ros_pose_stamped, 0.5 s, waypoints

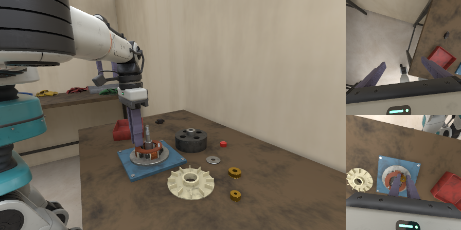R 281 -390 62, 0 -1 -100, 35 94 -1, 20. L 500 80 240, 0 0 -100, 0 -100 0, 128. Base. Camera -35 -801 292, 74 61 -29, 63 -78 -5
right_pose: {position: {x: 0.2810, y: -0.3895, z: 0.0617}, orientation: {x: -0.176, y: -0.984, z: 0.005, w: 0.001}}
right_gripper: {position: 0.0195}
left_pose: {position: {x: 0.4998, y: 0.0797, z: 0.2395}, orientation: {x: 1.000, y: 0.000, z: 0.000, w: 0.001}}
left_gripper: {position: 0.1280}
base: {forward: 0.0000, left: 0.0000, turn_left: 0.000}

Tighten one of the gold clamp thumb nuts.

right_pose: {position: {x: 0.2834, y: -0.3872, z: 0.0616}, orientation: {x: -0.509, y: -0.860, z: 0.004, w: 0.002}}
right_gripper: {position: 0.0000}
left_pose: {position: {x: 0.4997, y: 0.0796, z: 0.2395}, orientation: {x: 1.000, y: 0.000, z: 0.000, w: 0.001}}
base: {forward: -0.0001, left: -0.0001, turn_left: 0.000}
